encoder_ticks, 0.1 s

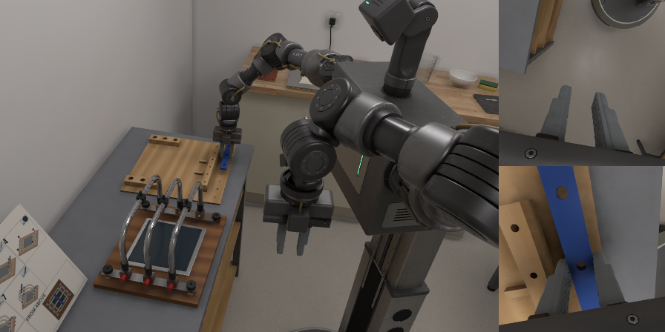R joints 57 78 -104 78 -43 2 18, 318 -659 40, 0 0 -100, -96 27 0, 25. L joints 147 46 -115 139 -73 39 77, 351 288 487, 0 0 -100, -97 24 0, 24. Torso joints 923. Base. Camera 561 814 1054, -18 -79 -58, -98 18 7
2696,2937,864,2938,1559,2073,2248,25,3724,2567,738,3626,1222,2488,2920,24,923,0,0,2048

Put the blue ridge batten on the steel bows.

2747,2967,891,3006,1479,2043,2238,0,3724,2568,738,3625,1221,2487,2919,24,923,0,0,2048
